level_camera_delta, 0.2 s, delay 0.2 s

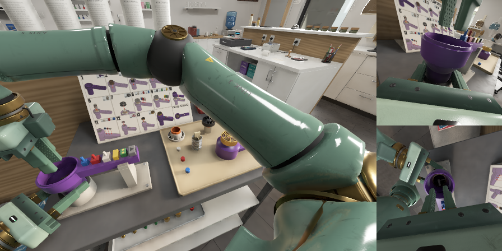R -304 251 182, 1 100 -1, -35 1 94, 20. L -302 343 187, 41 8 91, 91 0 -42, 53. Base. Head -42 39. Camera 409, 0 62 78, 100 0 0

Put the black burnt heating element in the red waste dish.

R500541500 L500502500499500501491 B500500500 E501500
